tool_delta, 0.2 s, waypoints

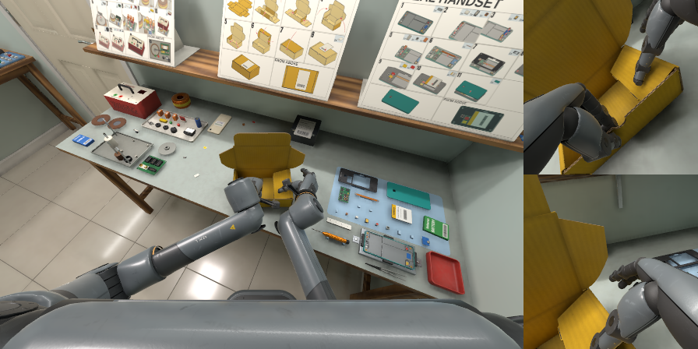R 120 608 408, -40 72 56, 79 -4 62, 96, tips 17 -19 118, 29 106 123, 6 107 125, -18 107 121. L -19 620 334, 0 100 -6, -13 -6 -99, 0, tips 16 -36 123, 24 -50 125, 6 -48 123, -12 -46 119. Base. Head 0 54. Camera 1470, 0 81 58, 100 0 0

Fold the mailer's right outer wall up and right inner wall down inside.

R499502502500500500500t498507504i500496501m500499500r500499500 L499502516498499500500t505465483i498522489m500509495r500502499 B500500500
